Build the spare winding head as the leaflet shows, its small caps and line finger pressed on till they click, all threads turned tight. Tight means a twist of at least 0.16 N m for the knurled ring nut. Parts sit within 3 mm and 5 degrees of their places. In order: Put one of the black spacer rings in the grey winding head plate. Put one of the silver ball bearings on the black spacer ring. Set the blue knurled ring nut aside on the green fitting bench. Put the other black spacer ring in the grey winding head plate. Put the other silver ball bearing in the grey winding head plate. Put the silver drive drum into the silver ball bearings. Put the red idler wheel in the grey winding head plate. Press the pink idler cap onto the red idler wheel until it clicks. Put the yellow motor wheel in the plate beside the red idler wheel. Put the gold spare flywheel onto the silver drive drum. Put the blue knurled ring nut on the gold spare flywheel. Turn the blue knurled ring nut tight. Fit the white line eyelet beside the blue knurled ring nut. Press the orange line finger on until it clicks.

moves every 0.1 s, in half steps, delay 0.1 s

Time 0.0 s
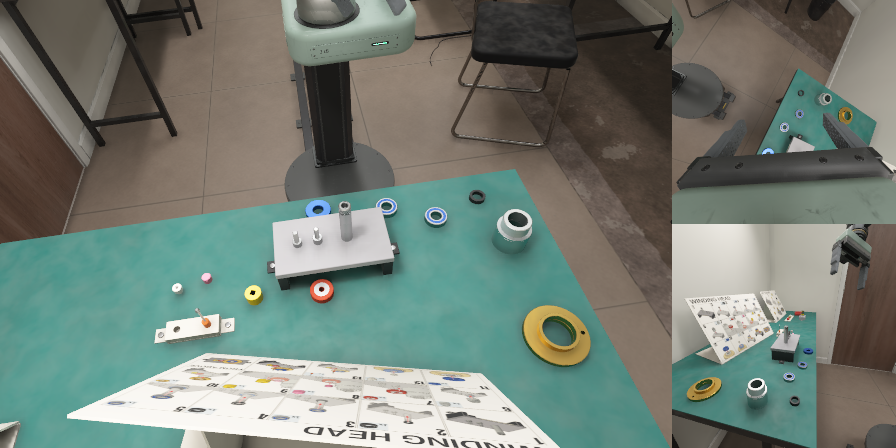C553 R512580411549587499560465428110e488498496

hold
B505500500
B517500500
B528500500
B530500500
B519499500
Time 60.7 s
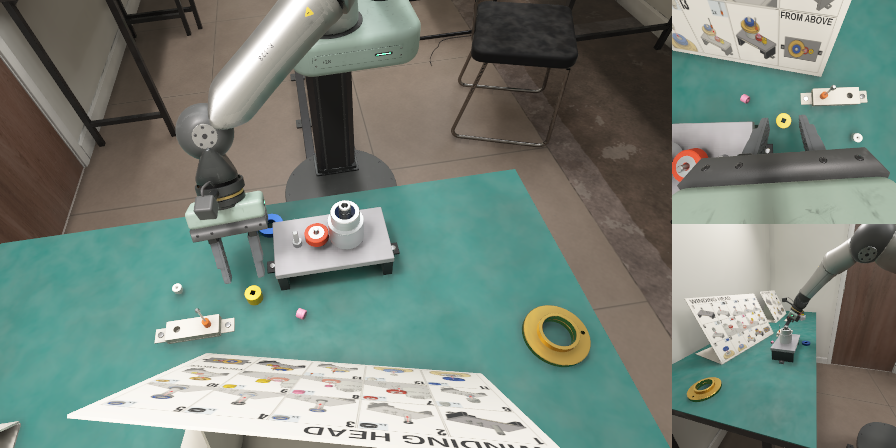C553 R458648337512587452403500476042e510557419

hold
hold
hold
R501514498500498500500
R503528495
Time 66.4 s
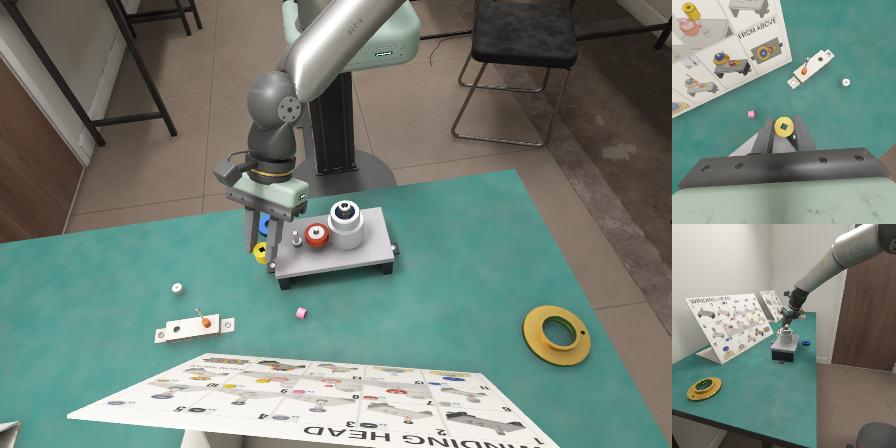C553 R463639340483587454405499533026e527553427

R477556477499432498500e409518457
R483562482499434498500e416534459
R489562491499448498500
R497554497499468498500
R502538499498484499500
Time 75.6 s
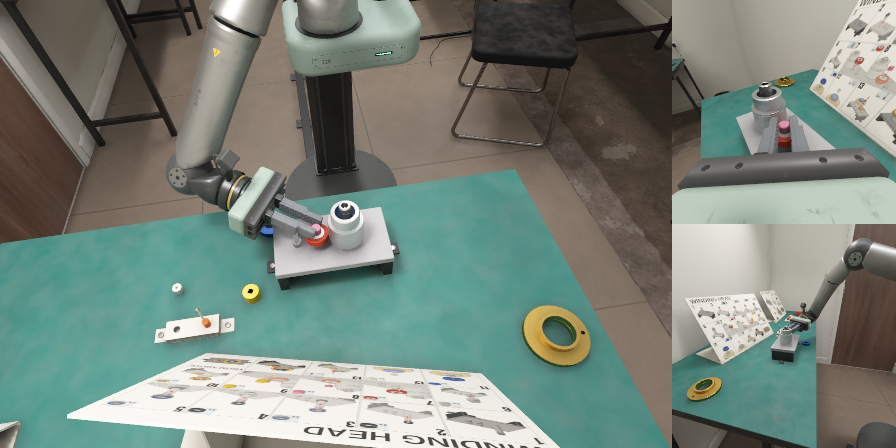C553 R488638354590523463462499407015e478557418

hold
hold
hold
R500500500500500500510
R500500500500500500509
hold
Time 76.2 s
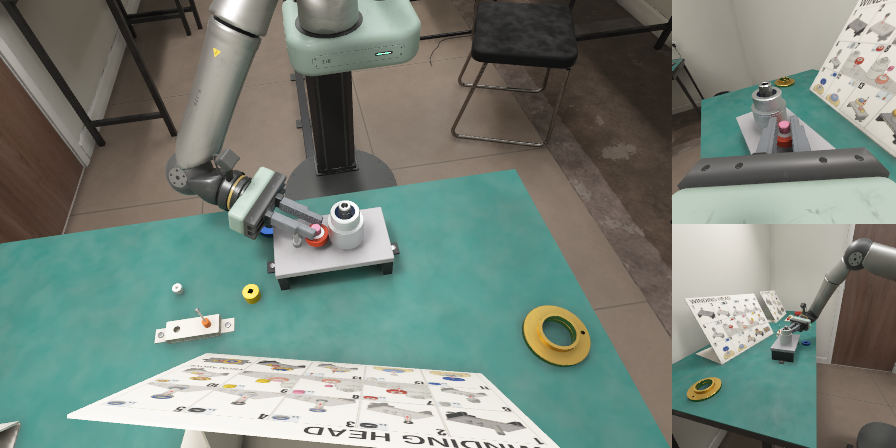C553 R488638354590523463462499407024e478557418

hold
R498492501
R496474501
R487462497504508505500
R467464484512526520500
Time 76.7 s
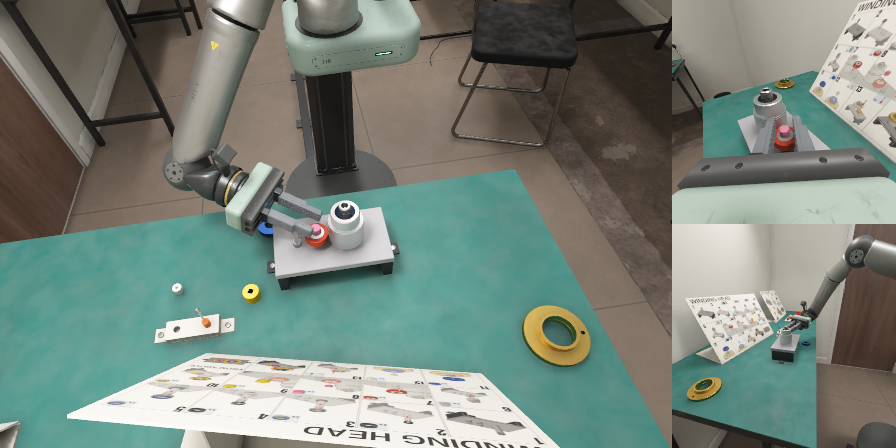C553 R485632353587527459458499409024e478553420

R447478473519540530500
R441500468524544533500
R441518468526546532500
R444528472527546532500
R447532473531546529500
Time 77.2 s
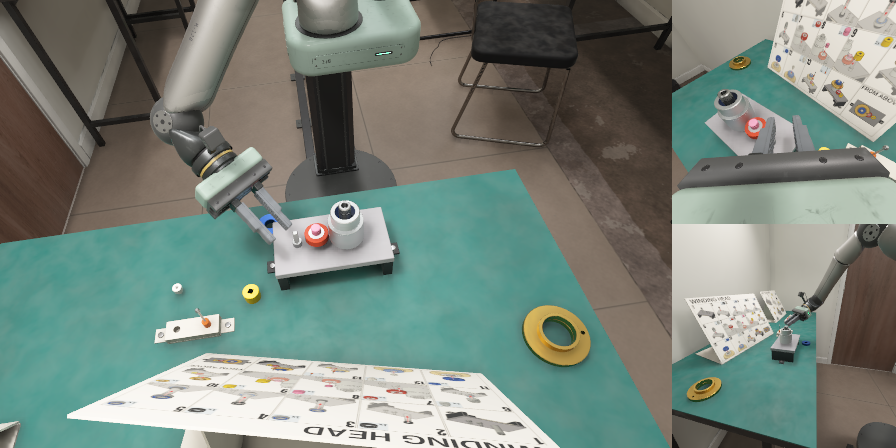C553 R469634345552561440424500435024e489540426

R448538471534548526500
R450544470536548523500
R455550473534544520500
R464552477531538514500e541550476
R481546483522526511500
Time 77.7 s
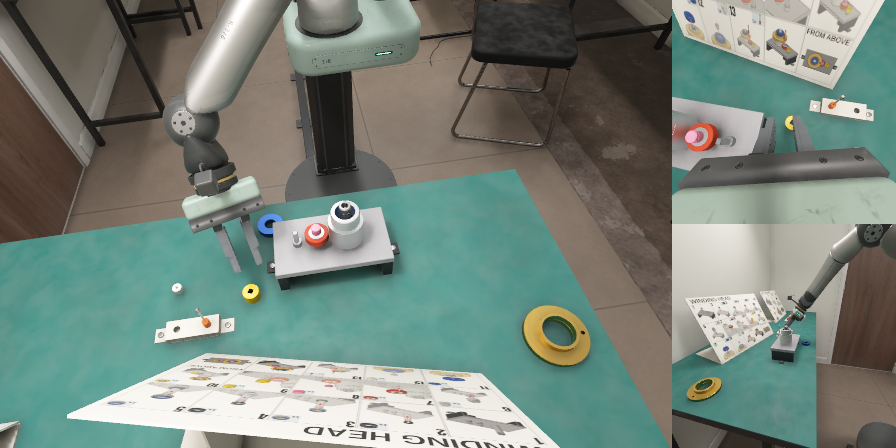C553 R457647338516585449405500470024e500547422

R495534491512514505500
R499516498505506503500
hold
R500500500500500500500
R500500500
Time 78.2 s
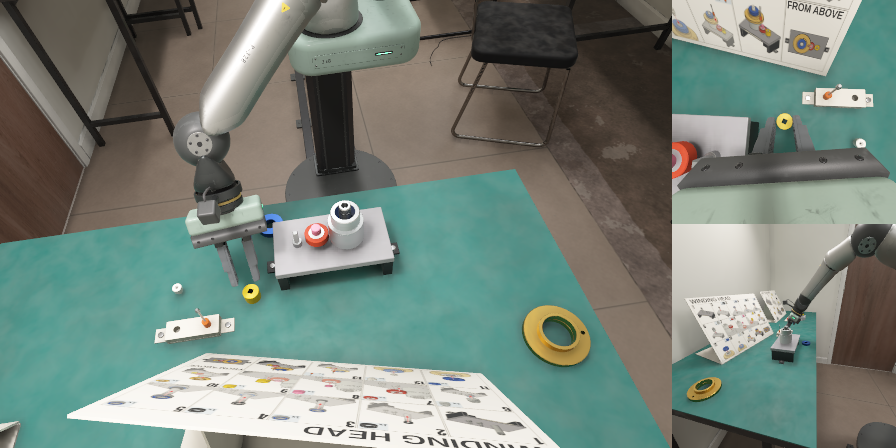C553 R457650337513587452403500474024e503551421

R501504498500500500518
R503516495
R502530493
R500536492
R502534493
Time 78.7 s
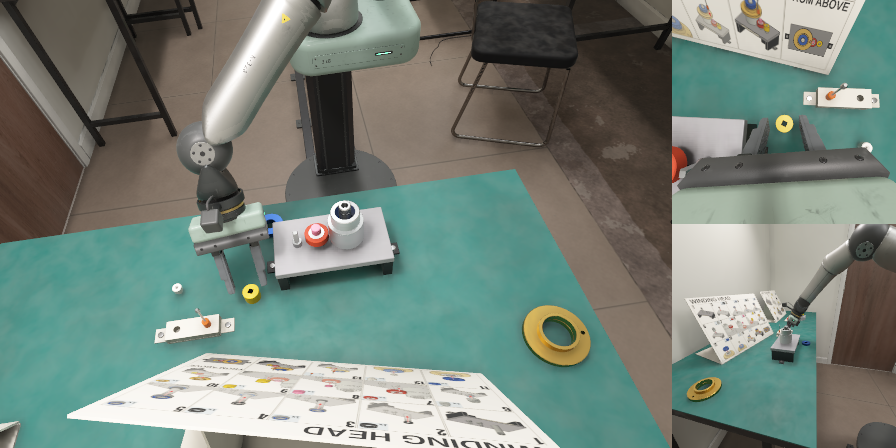C553 R457656336513587452403500474042e502554419

R503524495
R501512498
R499504498
hold
hold
R501500502500500500460
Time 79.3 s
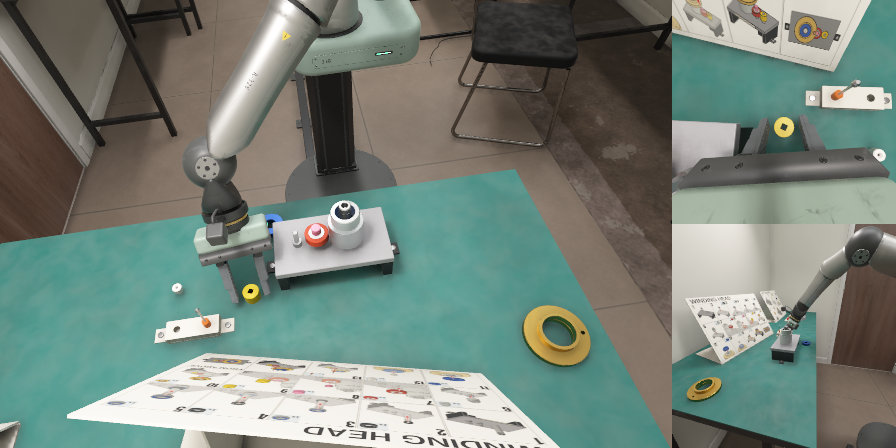C553 R458659335513587452403500474042e501557418

R501500502500500500460
R500500500500500500472
hold
R500498500
R500486500
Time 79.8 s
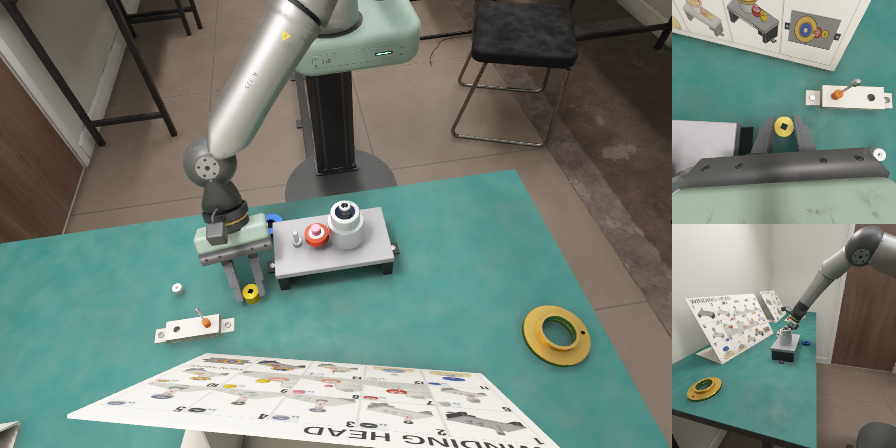C553 R458658335513587452403500474026e502557418

R501468502
R508448506500520500500
R516436512500544500500
R524434520500556500500
R528442525502560499500e589468544
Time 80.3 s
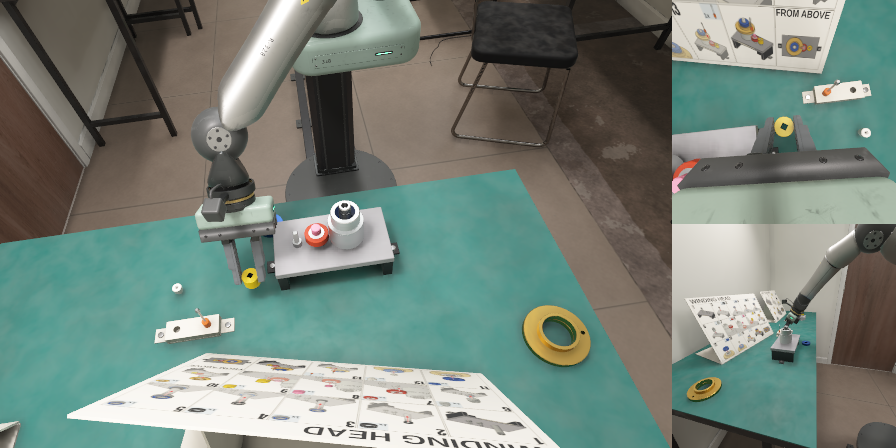C553 R461643339497586450400501507026e512546425

R530450527502560499500e597488542
R533454528501562502500
R536458532501562502500
R540462532501560502500
R541474536502558501500
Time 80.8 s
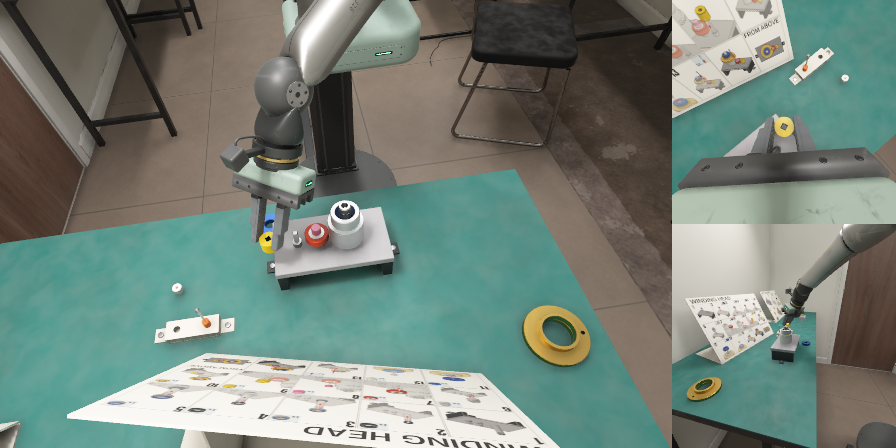C553 R470632346473587458417501555026e539548436

R542488538502554499500
R530506527501540502500
R511520511501524502500
R501520502500512500500
hold
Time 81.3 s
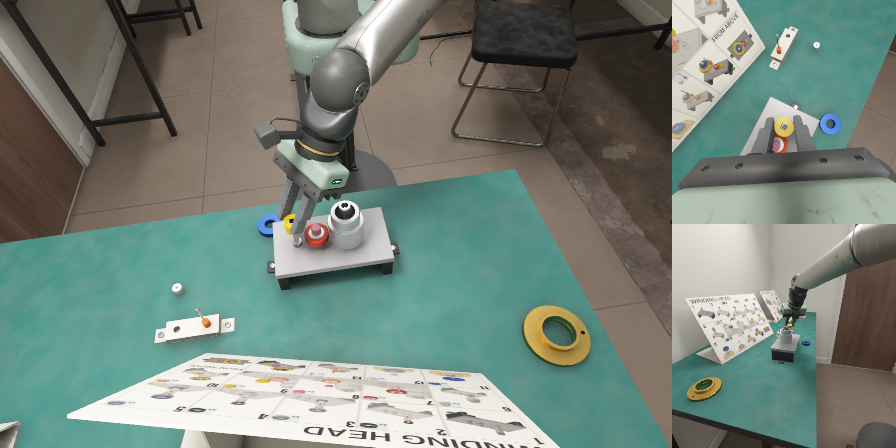C553 R476633352461587469438500579026e552560440

hold
hold
R502506499
R502512499499498498500
R500514500
R498514501
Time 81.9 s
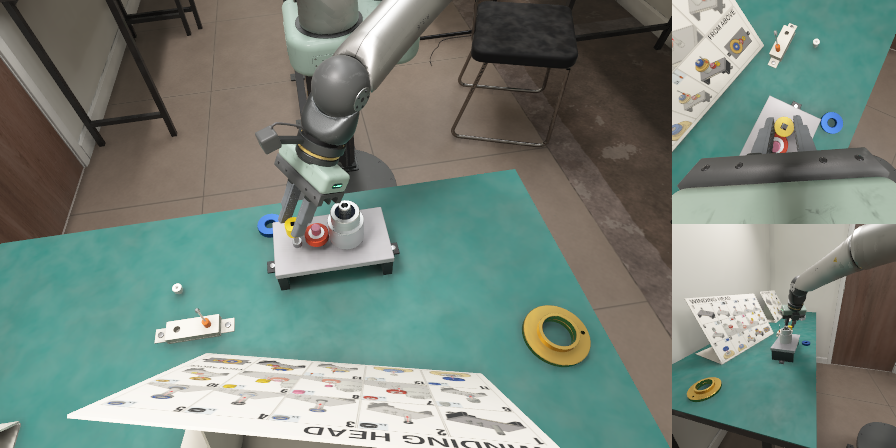C553 R476636352462587468438501578026e552560440

R500522500
R500528500
R500522500
R500514500
R500508500
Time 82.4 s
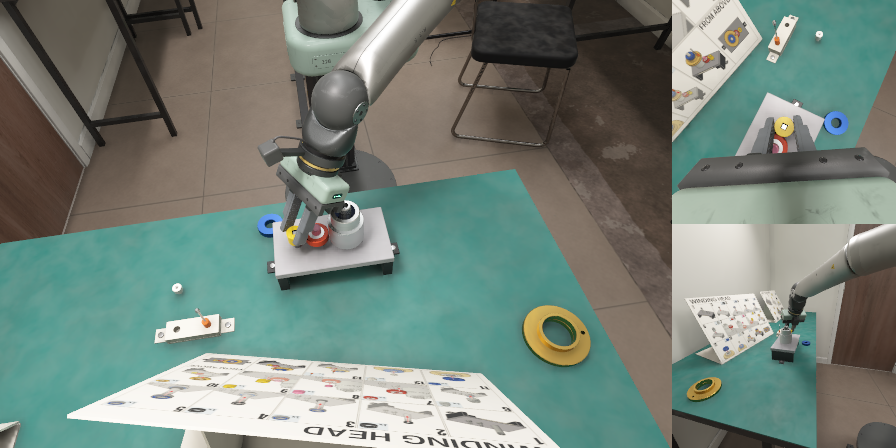C553 R477641352462587469438501578026e551562439

R500504500
hold
hold
R500502500500500500540
R500502500500500500540
R500500500500500500528
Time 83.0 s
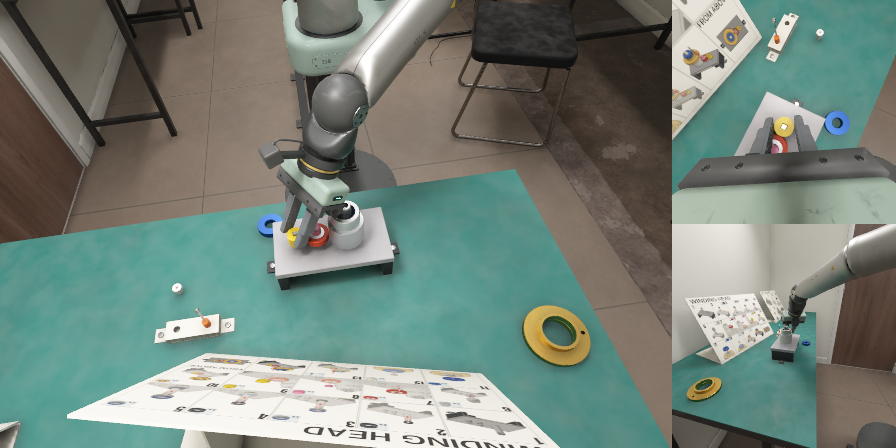C553 R477642352462587468438501578066e552563439

hold
hold
hold
R503490497
R509474493
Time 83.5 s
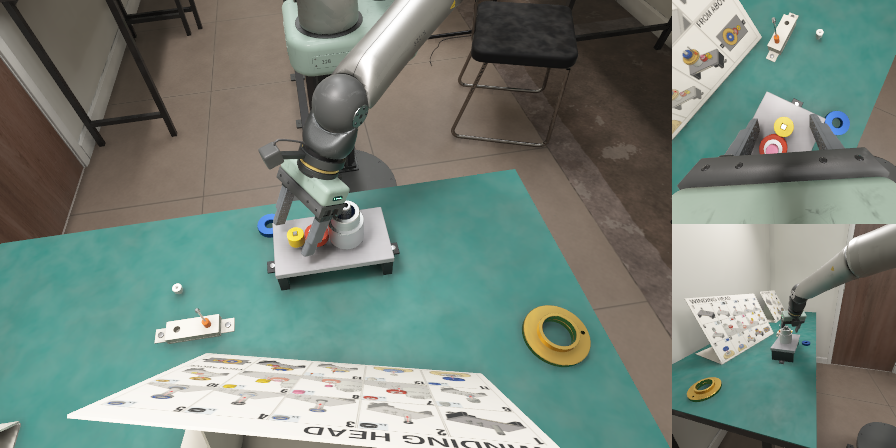C553 R477641352462587468438501578072e552562439

R523454485501490502500
R545436475501474502500
R568440469500462500500
R585462464500456500500
R599488462499452502500
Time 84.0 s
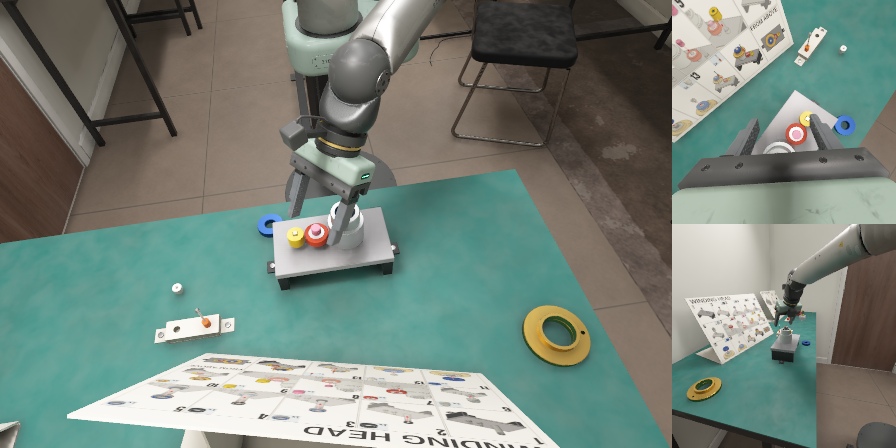C553 R494627344472586458417500556072e552553444

R601508462497448503500
R604520463498446501500e493482506
R602522465498446499500e487486497
R605524467498444499500
R602524465498442499500
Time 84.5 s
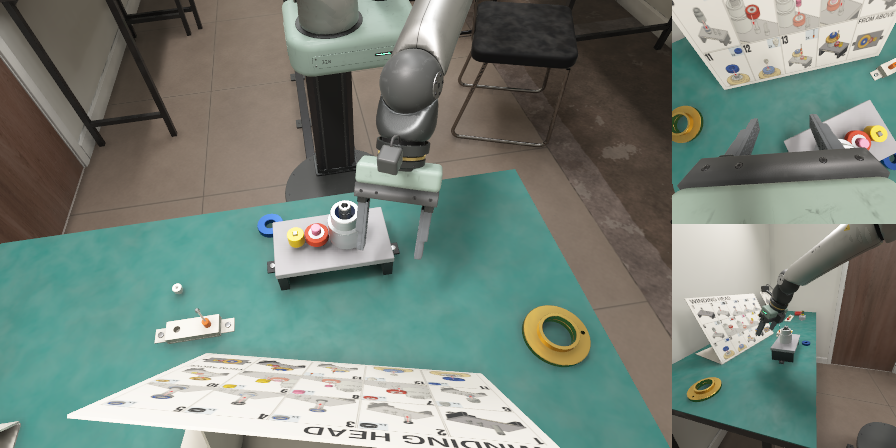C553 R523633334496585448400500506072e550548445

R602524465496440499500
R602526465496442499500
R603524467498444499500
R603526467499444498500
R601526468499448496500
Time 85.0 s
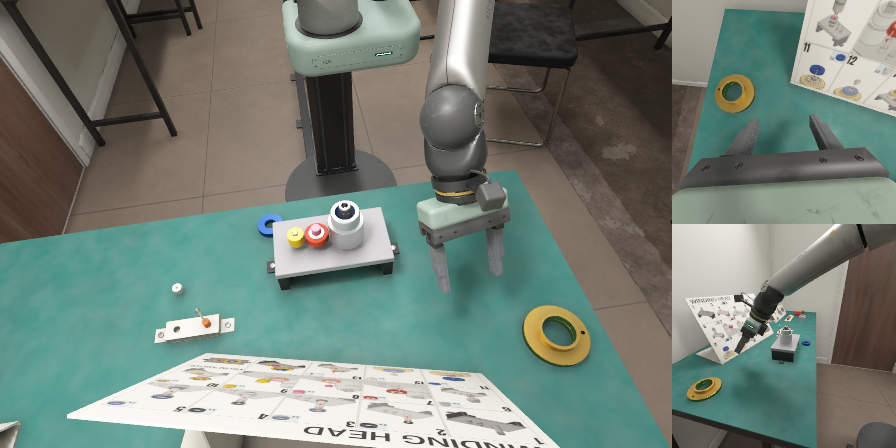C553 R549639325522584451409499458072e543553437

R599528468497450497500
R595528469497454497500
R591530470499458498500
R574530475499468498500
R547528483499480498500
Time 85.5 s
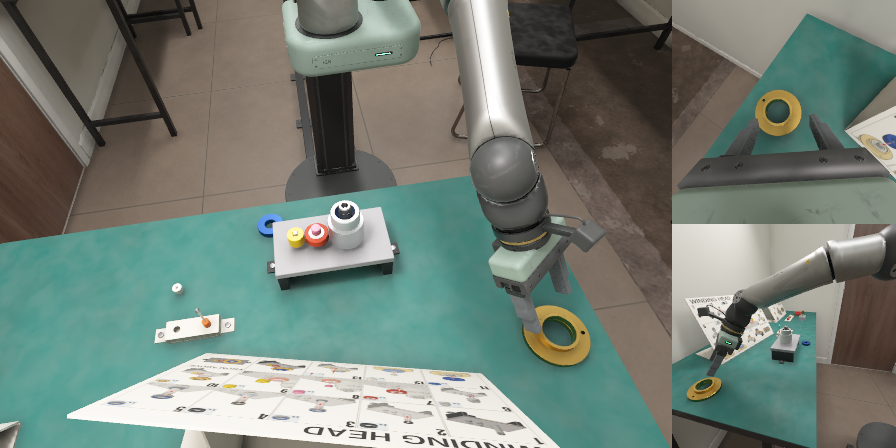C553 R576647317542583463435500424072e538572426

R523518492499490498500
hold
R500502500
hold
hold
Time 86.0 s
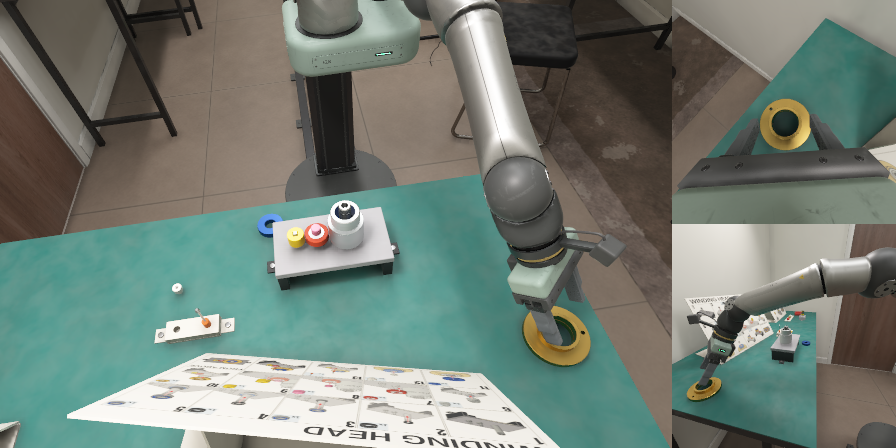C553 R577649316543583464437500423072e536577424

hold
R503514497
R505528496500498500500
R505536496
R507532496
R507526496
